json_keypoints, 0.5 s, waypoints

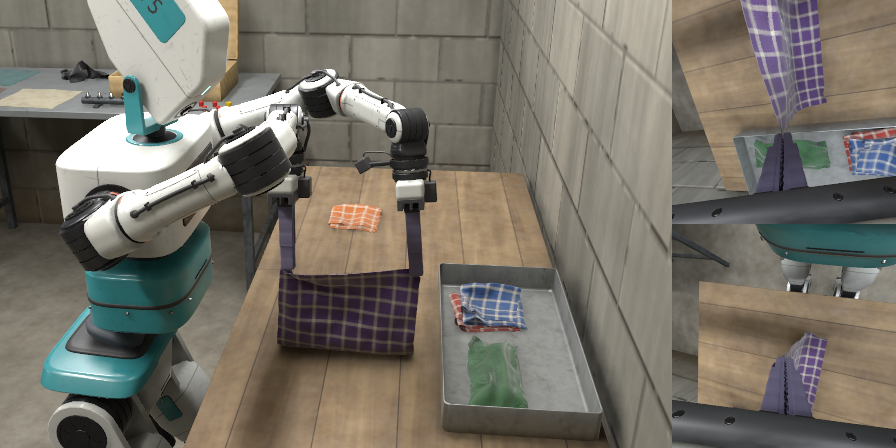R 316 -35 205, 4 -22 -97, -2 97 -22, 2. L 552 -30 205, 11 -22 -97, 0 97 -22, 2. Base. Camera 571 -1337 876, -12 91 -41, 99 13 0
{"right": {"points": [311.1, -8.7, 322.1, 316.3, -46.0, 207.6, 315.9, -24.8, 202.7]}, "left": {"points": [538.5, -3.5, 320.9, 551.6, -19.7, 202.2, 551.5, -40.9, 207.1]}, "base": [0.0, 0.0, 0.000]}

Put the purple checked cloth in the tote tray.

{"right": {"points": [313.7, -80.0, 239.2, 318.7, -132.5, 130.9, 318.5, -113.8, 123.7]}, "left": {"points": [541.6, -74.4, 238.2, 554.4, -107.4, 123.0, 554.1, -127.7, 130.9]}, "base": [-0.1, 0.0, 0.000]}
